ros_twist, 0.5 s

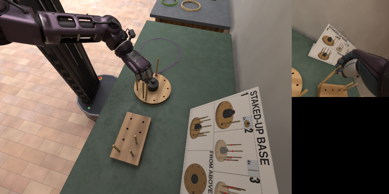R 499 -393 238, 24 -17 -95, 79 -53 30, 0, tips 12 35 104, 20 49 106, 6 44 105, -9 34 51, -18 34 47. Base. Camera 529 -703 628, -5 51 -86, 99 11 1

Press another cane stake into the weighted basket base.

twist: {linear: {x: 0.095, y: 0.205, z: 0.027}, angular: {x: 0.03, y: 0.04, z: 0.32}}
gripper: {position: 0.000}
thumb: {thumb_x: 0.000, thumb_y: 0.000, thumb_z: 0.000}
index: {index_x: 0.000, index_y: 0.000, index_z: 0.000}
middle: {middle_x: 0.000, middle_y: 0.000, middle_z: 0.000}
ring: {ring_x: 0.000, ring_y: 0.000, ring_z: 0.000}
little: {little_x: 0.000, little_y: 0.000, little_z: 0.000}
cmd_vel: {linear: {x: 0.000, y: 0.000}, angular: {z: 0.000}}
